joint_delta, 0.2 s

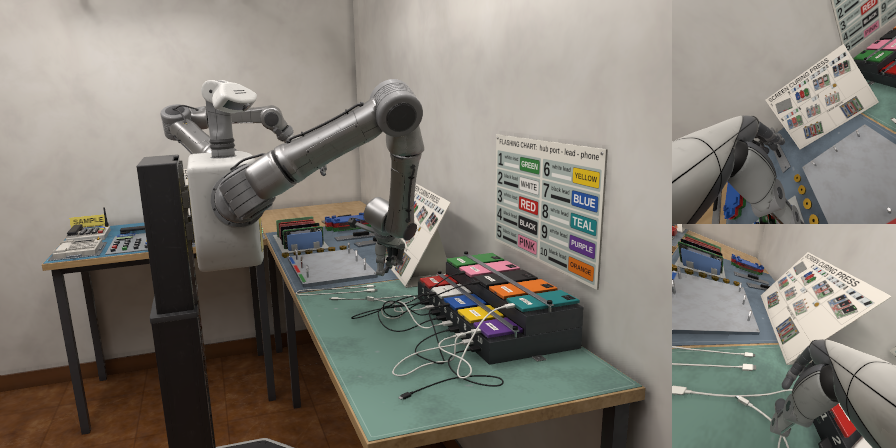R joints 116 42 -146 122 -31 -17 161, 477 -34 94, -13 8 -99, 69 72 -3, 6, tips 17 35 123, 18 67 124, 7 47 80, -11 43 71. L joints 77 139 -72 129 -70 52 -169, 355 452 332, 0 0 -100, -100 0 0, 104, tips 9 10 133, 25 -112 135, 6 -113 135, -11 -113 131. Torso joints 710. Base. Camera -4 -1508 633, 22 95 -24, 97 -24 -5

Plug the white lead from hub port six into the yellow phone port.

R471465494522596414445499t500500500i500500500m500500499r500500500 L500500498499501499498500 B500500500
